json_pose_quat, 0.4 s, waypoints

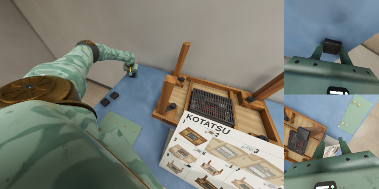R 551 -391 356, 20 -4 -98, -49 -87 -6, 45. L 564 615 15, 25 20 -95, -63 78 0, 50. Base. Head 48 50. Camera 173 57 544, 43 48 -77, 74 -67 0
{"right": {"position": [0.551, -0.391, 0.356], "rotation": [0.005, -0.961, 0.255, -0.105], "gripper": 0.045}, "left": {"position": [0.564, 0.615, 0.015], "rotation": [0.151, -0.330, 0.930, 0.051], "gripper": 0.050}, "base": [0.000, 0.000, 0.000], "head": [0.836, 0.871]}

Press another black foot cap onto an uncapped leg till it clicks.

{"right": {"position": [0.551, -0.392, 0.356]}, "left": {"position": [0.564, 0.615, 0.032], "rotation": [0.151, -0.331, 0.930, 0.051], "gripper": 0.040}}
